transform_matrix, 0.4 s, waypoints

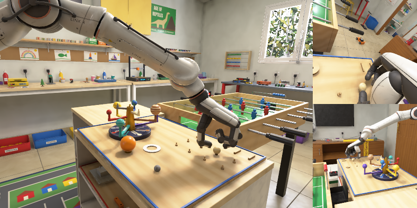R 822 -296 813, 0 0 -100, 79 -61 0, 20, tips 24 38 154, 24 96 157, 8 62 105, -14 57 94, -30 56 85. Base. Camera 292 -677 1101, 56 80 -21, 82 -57 2
matrix: 0.608 0.794 0.002 0.822 0.794 -0.608 0.005 -0.296 0.005 -0.001 -1.000 0.813; gripper: 0.020; thumb: 0.024 0.038 0.154; index: 0.024 0.096 0.157; middle: 0.008 0.062 0.105; ring: -0.014 0.057 0.094; little: -0.030 0.056 0.085
base: 0.000 0.000 0.000

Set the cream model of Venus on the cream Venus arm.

matrix: 0.608 0.794 0.005 0.822 0.794 -0.609 0.004 -0.296 0.007 0.001 -1.000 0.794; middle: 0.009 0.062 0.105; ring: -0.014 0.058 0.094; little: -0.030 0.055 0.084
